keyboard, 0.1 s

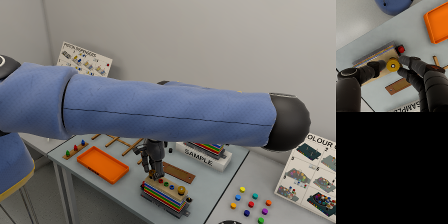R -1 820 777, -1 100 2, -43 -2 90, 26, tips 0 -25 176, 15 24 177, -15 24 177. Base. Camera 948, 4 56 83, 100 -7 0

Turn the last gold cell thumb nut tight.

> q10
